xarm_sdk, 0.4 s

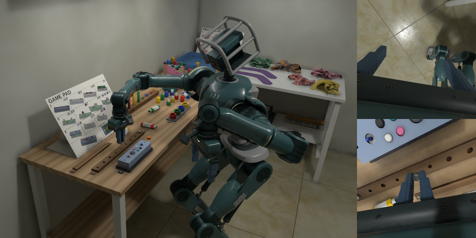R 507 -105 70, 0 -1 -100, 84 54 0, 13. L 352 432 237, 0 0 -100, 0 -100 0, 110. Base. Camera 775 1193 838, -35 -82 -44, -93 37 5
right.set_servo_cartesian([506.8, -105.3, 70.4, -179.9, 0.4, 122.5])
right.set_gripper_position(97)
left.set_servo_cartesian([352.0, 432.3, 236.7, -180.0, 0.0, 0.0])
left.set_gripper_position(850)
base.move(0.0, 0.0, 0.0)

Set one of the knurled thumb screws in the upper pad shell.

right.set_servo_cartesian([514.9, -36.0, 82.7, -179.7, 0.3, 140.5])
right.set_gripper_position(1)
left.set_servo_cartesian([351.9, 432.1, 236.6, -180.0, 0.0, 0.0])
